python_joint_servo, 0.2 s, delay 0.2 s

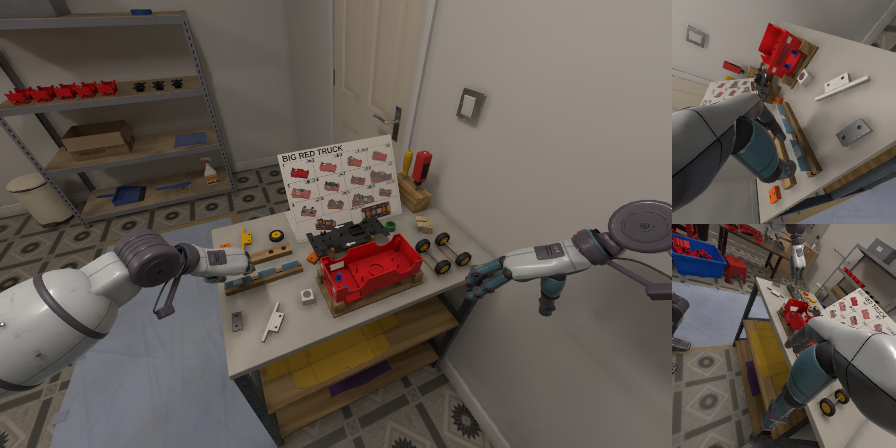R joints 52 81 -40 116 107 -59 -50, 533 -361 160, 0 0 -100, 29 96 0, 119, tips 21 -14 152, 30 130 154, 6 130 154. L joints 39 59 -29 120 53 -53 -33, 645 284 87, 43 20 -88, -42 91 1, 23, tips 21 -27 153, 22 -87 155, 8 -54 93. Torso joints 489. Base. Camera 194 2 663, 76 2 -66, 2 -100 0
right.servo_j([0.908, 1.417, -0.698, 2.032, 1.862, -1.024, -0.871])
right.gripper.move(0.119)
right.move_thumb(0.021, -0.014, 0.152)
right.move_index(0.030, 0.130, 0.154)
right.move_middle(0.006, 0.130, 0.154)
left.servo_j([0.676, 1.028, -0.499, 2.092, 0.934, -0.921, -0.578])
left.gripper.move(0.023)
left.move_thumb(0.021, -0.027, 0.153)
left.move_index(0.022, -0.087, 0.155)
left.move_middle(0.008, -0.054, 0.093)
torso.move(0.489)
base.move(0.000, 0.000, 0.000)

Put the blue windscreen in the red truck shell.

right.move_middle(0.006, 0.130, 0.155)
left.servo_j([0.671, 1.024, -0.502, 2.087, 0.926, -0.915, -0.580])
left.gripper.move(0.021)
left.move_thumb(0.021, -0.029, 0.154)
left.move_index(0.022, -0.088, 0.155)
left.move_middle(0.008, -0.054, 0.092)
